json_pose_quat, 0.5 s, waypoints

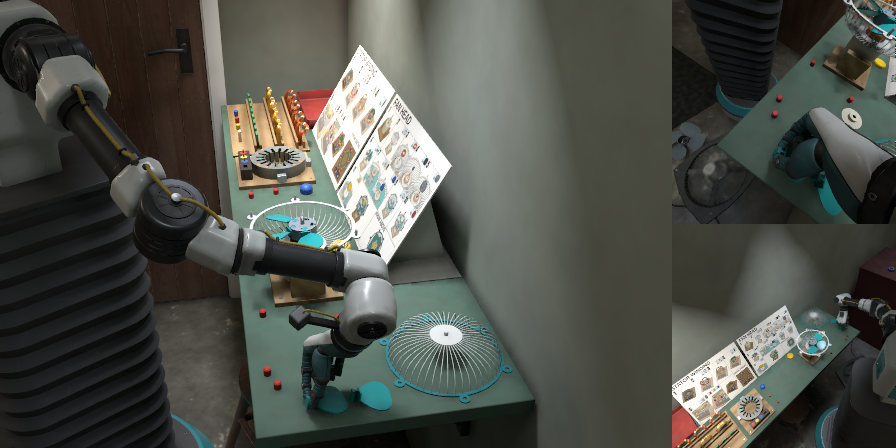R 181 -611 26, -36 -9 -93, 30 93 -20, 3, tips 15 34 124, 16 59 125, 6 44 74, -10 40 66, -21 39 60. Base. Camera -338 -1302 848, 55 67 -50, 77 -64 -1
{"arm": {"position": [0.181, -0.611, 0.026], "rotation": [0.171, -0.170, -0.968, 0.075], "gripper": 0.003, "thumb": [0.015, 0.034, 0.124], "index": [0.016, 0.059, 0.125], "middle": [0.006, 0.044, 0.074], "ring": [-0.010, 0.040, 0.066], "little": [-0.021, 0.039, 0.060]}, "base": [0.000, 0.000, 0.000]}

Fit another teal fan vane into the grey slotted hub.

{"arm": {"position": [0.185, -0.609, 0.035], "gripper": 0.000, "thumb": [0.016, 0.046, 0.120], "index": [0.018, 0.046, 0.121], "middle": [0.007, 0.044, 0.071], "ring": [-0.010, 0.040, 0.063], "little": [-0.021, 0.039, 0.057]}}
